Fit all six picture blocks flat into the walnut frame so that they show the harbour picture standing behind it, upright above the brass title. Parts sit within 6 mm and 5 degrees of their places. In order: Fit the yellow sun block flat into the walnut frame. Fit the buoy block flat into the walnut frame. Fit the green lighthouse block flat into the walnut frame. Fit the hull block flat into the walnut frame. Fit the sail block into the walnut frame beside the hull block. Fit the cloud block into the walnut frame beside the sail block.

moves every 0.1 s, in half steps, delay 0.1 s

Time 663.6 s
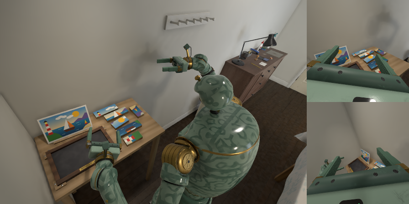C541 R522599431402508479481516597110e614634489 L463649359476508597591535520110e522682263

hold
R502496498 L502496500
R504486498e494496496 L502486498e502478492
R504472496e494490492 L502472498e501460486
R504458496e496478488 L502460498e501446484
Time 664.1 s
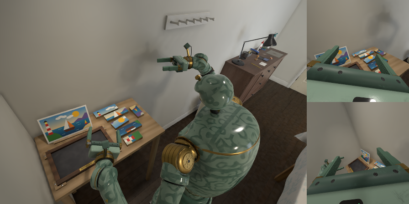C541 R522597431402508479481516597110e613633489 L464647359476508597591535520110e522680263

R502450498e500468486 L502452498e499440484
R502442500e500460486 L502442498e495434484
R502444498e500458486 L502442500e494436486
R500446500502500502500e502460488 L502446500502500502500e496440488
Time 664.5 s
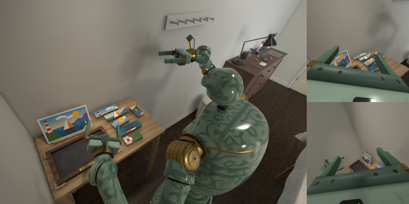C541 R522586430402508479481516597110e613627486 L464636358476507597591535520110e522668259

R500452500e504462490 L500452500e498446490
R500458500500500500500e504466490 L500458498500500500500e498452492
R500458500e504464490 L500458498e498454494
R500456500e504464490 L500456500e498452494
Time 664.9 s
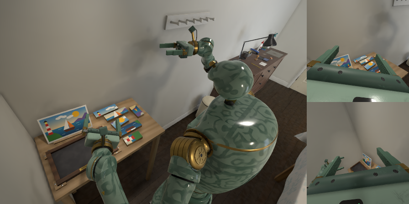C541 R522576430402507479480516597110e613619484 L464626358476507597591536520110e521656257

R502456500e506462490 L502456500e498450494
R502458500e506462492 L502458500e498450494
R500460502e504464492 L500460500e498452494
R498458502e502464492 L498458500e496452494
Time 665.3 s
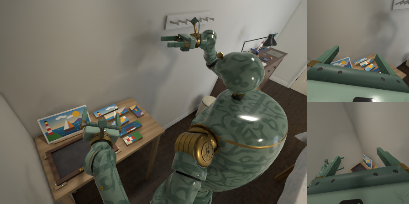C541 R522567430402507479481516597110e614611481 L464617358476507597591536520110e520646256

R500460500e502466492 L500460500e498456496
R500462500e502466492 L500460500e498456496
R500460502e502466492 L500460500e498454496
R500464502e502468492 L500464502e498456496
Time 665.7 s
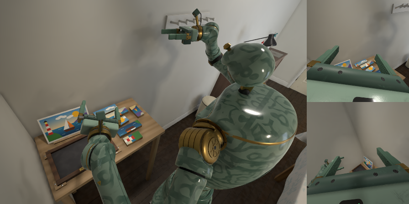C541 R522559431402507479481516597110e615603480 L464609359476507597591536520110e520636255

R500472500e502476494 L500472502e502462498
R498484500e502486494 L500484500e502476500
Re500496498 Le502490500
hold
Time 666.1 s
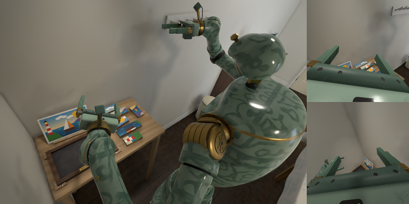C541 R522554431402507479480516597110e615598478 L464604359476507597591536520110e520629255

hold
hold
hold
R502498500 B500500498
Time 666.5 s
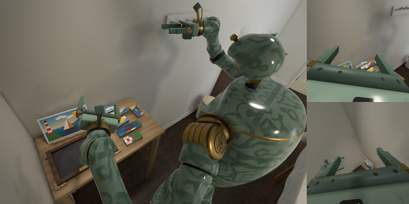C541 R521555431402507479481516597110e615598478 L463604359476507597591536520110e520629254

L500498500500500498500 B501500490
B502501477
B502501463
B503501451
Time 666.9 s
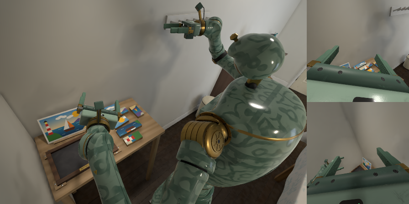C541 R524554435402507484485516598110e618598478 L463604365480507598592535516110e516628257

B504501441
R502498500498500500500 B505502433
B505502426
B506502422
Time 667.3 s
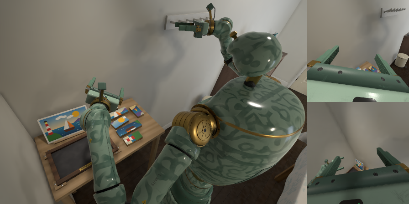C541 R538554448400507501502517599110e637598475 L466604390498507600594535500110e500628273

B506502420
B506502421
R502500500 B505502424
B505502429
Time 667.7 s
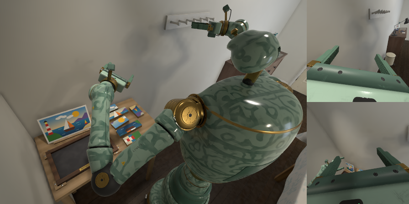C541 R559554461403507524525517595110e661599465 L476604422520507598591535478110e483628300

B504502436
B504501446
B503501457
B502501470
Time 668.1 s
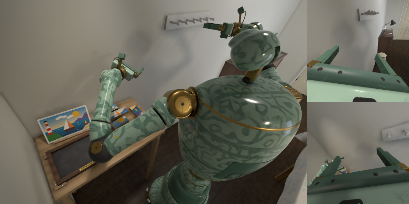C541 R577555468409507540541517590110e679599453 L488604444537507593586535463110e473628324

B501500483
hold
hold
hold
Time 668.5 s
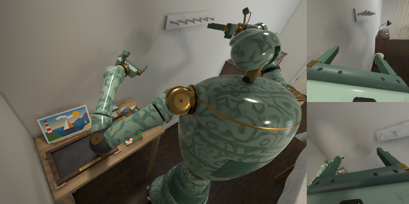C541 R582555469411507544545517588110e685599448 L492604449541507591584535459110e471628332

hold
L498508496498500500460
L494520490496500500460
L481546479488502498460
L471574469480504499500
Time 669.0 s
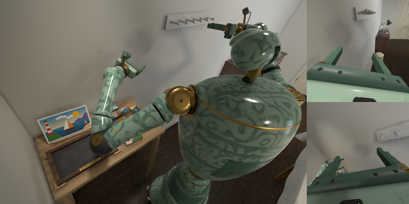C541 R582555469411507544545517588110e685599448 L491606448541508591584534459074e472629331

L462600457474504499500
L458616453472506501500
L458624451470506501500
L458628453470508501500
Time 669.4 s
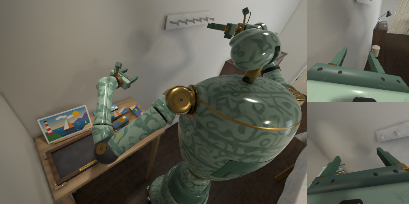C541 R582554469411507544545517588110e685599448 L484626440544523587583526451065e477632324

L460630455470508501500
L462630457470508503500
L465630459472508503500
L467632461472510503500
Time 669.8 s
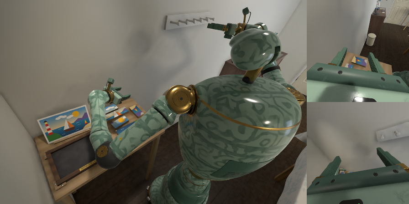C541 R582554469411507544545517588110e685599448 L476653430548540578580515442065e479632321

L469632463474510503500
L471630465474510505500e489514532
L475618471478508505500
L479598475482508505500
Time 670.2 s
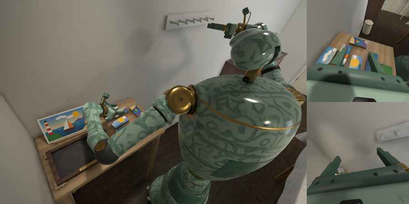C541 R582554469411507544545517588110e685599448 L469681422553554565575505434065e477634326

L485566483486506502500
L492534490
L498514496496500502500
L500504498
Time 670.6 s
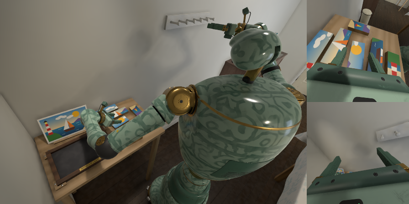C541 R582555469411507544545517588110e685599448 L466696418555561557572500431065e475636332

hold
hold
hold
L504506502
L508514504
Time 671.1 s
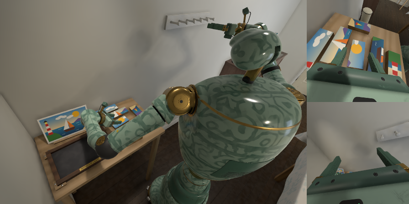C541 R582554469411507544545517588110e685599448 L466696418554562557572500431065e475636332

L512522508498498500500
L512526510
L512526510
L510524510
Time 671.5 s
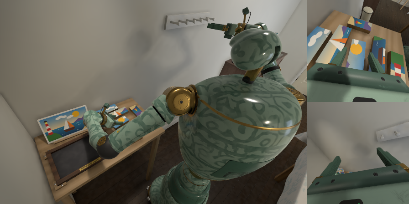C541 R582555469411507544545517588110e685599448 L468700419554562556573499431065e476638333

L508518510
L506512506
L502506502
L502504500500500500460
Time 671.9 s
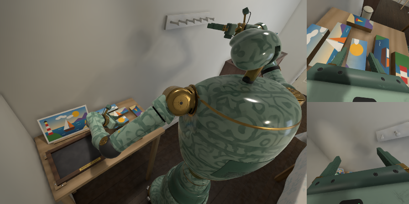C541 R582554469411507544545517588110e685599448 L470705421554562556573499431065e477641335

L500500500500500500460
L500500500500500500460
L500498500500500502490
L502498500500500500490
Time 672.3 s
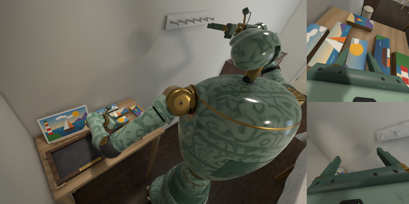C541 R582554469411507544545517588110e685599448 L470705421554562556573499431054e477641335

L502490500500500500490
L500480500500502500500
L498462496498508502500
L498448490496518504500
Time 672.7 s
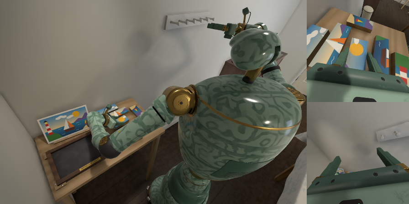C541 R582554469411507544545517588110e685599448 L470703421554563556572499431054e477640335

L495450482490536510500
L491462474489550516500
L485476469489562520500
L483484467489568524500
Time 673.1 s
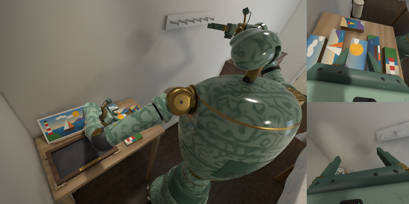C541 R582554469411507544545517588110e685599448 L469694418560569539555500417054e470630338

L481486465491572524500
L479488465495572524500e478466543
L477488467499570522500e485476535
L475490469501572520500e489480528
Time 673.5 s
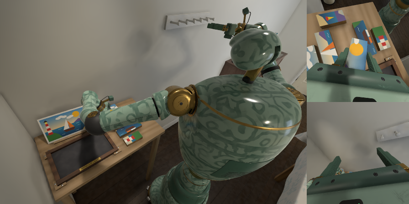C541 R582555469411507544545517588110e685599448 L465691411558581505508500400054e463621348

L473490469503572516500e491484526
L475492471504572512500e495492518
L475494471504574510500e498498512
L473496471504574506500
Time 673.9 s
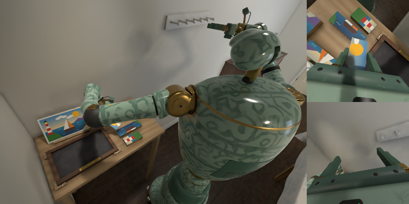C541 R582554469411507544545517588110e685599448 L459689405544587479457500410054e461618353

L473498473502574502500
L473498475498574500500
L471500475494574498500e504516510
L471502475492572496500e506522508
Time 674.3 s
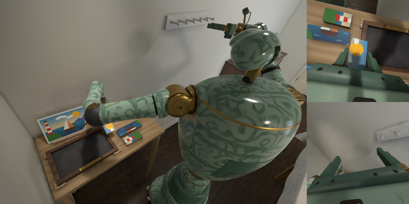C541 R582554469411507544545517588110e685599448 L454689399526588461417500445054e461618355

L471506475488572496500e506522508
L469506475484572499500e506518506
L469508477482572501500e504514506
L469508479480570503500e504508502
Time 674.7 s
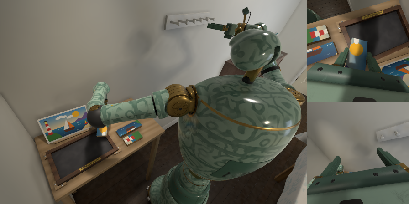C541 R582555469411507544545517588110e685599448 L447690394503584446400500494054e462623357

L467510479478570507500
L467510481476570511500
L467512483476568513500
L468512487479564515500
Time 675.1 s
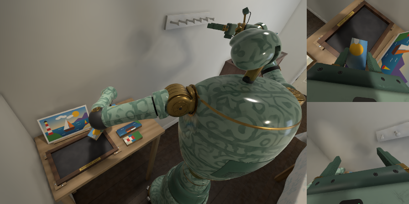C541 R582554469411507544545517588110e685599448 L440692390470574440410500544054e464625356

L476514491484552513500
L484516495490538510500
L490512496496520506500
L496508498498508504500
